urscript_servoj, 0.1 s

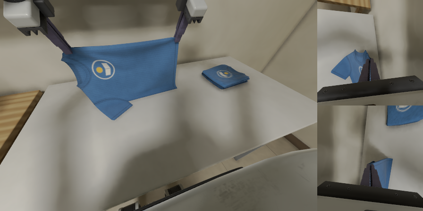R joints 133 35 -121 71 -72 72 -59, 646 -274 1037, 50 0 -87, -87 0 -50, 4. L joints 127 24 -110 70 102 -76 -47, 647 166 1036, 50 -1 -86, 86 0 50, 4. Torso joints 213. Base. Head -18 47. Camera 146 -24 1182, 65 -21 -73, -31 -95 0
servoj([2.3182, 0.6078, -2.1118, 1.2451, -1.2502, 1.2513, -1.0349]) # right
rq_move(248) # right
servoj([2.2087, 0.4271, -1.9145, 1.2203, 1.7769, -1.3256, -0.8226]) # left
rq_move(247) # left
set_torso([0.213])
set_base([0.000, 0.000, 0.0000])
set_head([-0.3129, 0.8202])

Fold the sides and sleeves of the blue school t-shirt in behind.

servoj([2.3598, 0.6052, -2.1130, 1.2490, -1.2698, 1.2158, -1.0220]) # right
rq_move(254) # right
servoj([2.2552, 0.4290, -1.9268, 1.2161, 1.7608, -1.2977, -0.8270]) # left
rq_move(255) # left
